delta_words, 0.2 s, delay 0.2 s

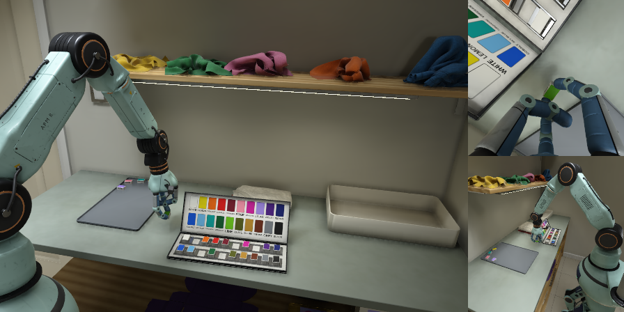R -204 596 1015, 17 99 -1, -99 17 2, 34, tips 0 28 102, 21 11 147, -20 12 147. Base. Camera 1476, 1 36 93, 100 -2 0

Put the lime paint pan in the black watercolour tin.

R right 52 near 81 cw 3 close 15t500500500i489499497m511499497 B500500500
